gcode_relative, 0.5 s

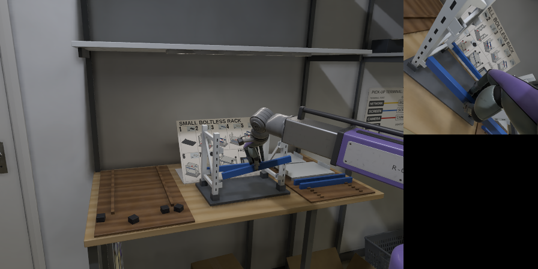R 654 345 154, 0 -24 -97, 99 15 -4, 7, tips 15 37 121, 20 60 122, 5 58 123, -12 55 119, -28 57 107. Base. Camera -348 678 544, 96 -12 -25, -12 -99 1

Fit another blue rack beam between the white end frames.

G91 G1 X32.4 Y12.0 Z-7.8 A-2.5 B-0.8 C9.7 S0.0
